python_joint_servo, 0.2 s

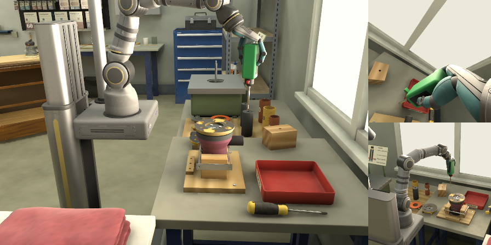R joints 2 11 -22 86 8 45 -5, 534 -166 347, 3 0 -100, 94 -35 3, 36, tips 12 13 104, 17 62 105, 3 62 106. Torso joints 518. Base. Camera 397 -1211 521, -7 94 -34, 100 7 -2
arm.servo_j([0.030, 0.184, -0.390, 1.505, 0.141, 0.794, -0.093])
arm.gripper.move(0.036)
arm.move_thumb(0.012, 0.013, 0.104)
arm.move_index(0.017, 0.062, 0.105)
arm.move_middle(0.003, 0.062, 0.106)
torso.move(0.518)
base.move(0.000, 0.000, 0.000)

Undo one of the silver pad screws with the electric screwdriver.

arm.servo_j([0.116, 0.079, -0.441, 1.597, 0.179, 0.816, -0.219])
arm.gripper.move(0.022)
arm.move_thumb(0.014, 0.041, 0.097)
arm.move_index(0.017, 0.048, 0.102)
arm.move_middle(0.003, 0.047, 0.101)
